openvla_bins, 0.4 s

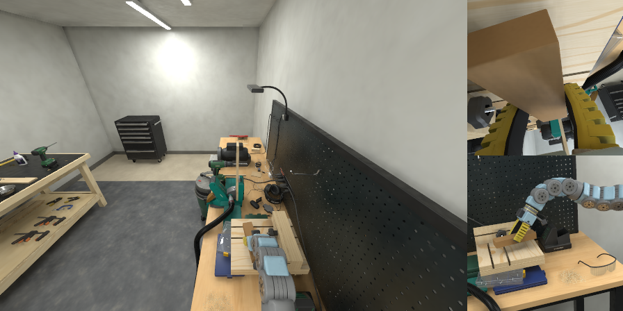R 89 416 775, -11 37 92, -99 8 -15, 48. Base. Camera 1812, 0 -88 -47

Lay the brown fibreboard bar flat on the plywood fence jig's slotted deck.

132 126 153 127 152 142 83 128 128 128
